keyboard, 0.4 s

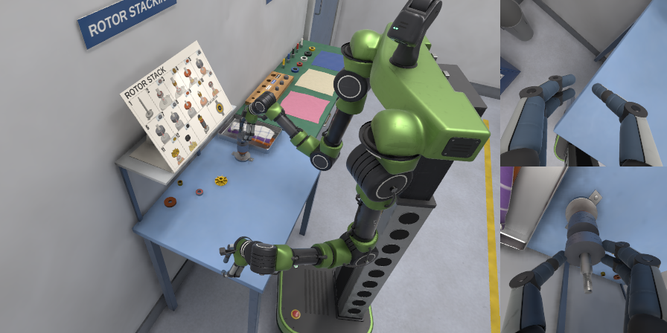R -11 1012 1250, -31 94 -14, 35 -3 -94, 48, tips 0 -32 145, 12 34 146, -12 33 146. L -55 1046 577, -47 88 4, -13 -12 98, 24, tips 0 21 146, 12 -20 147, -12 -20 146. Base. Camera 1153, 2 70 71, 100 -2 0

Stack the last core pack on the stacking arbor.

R> d1 f9 x15
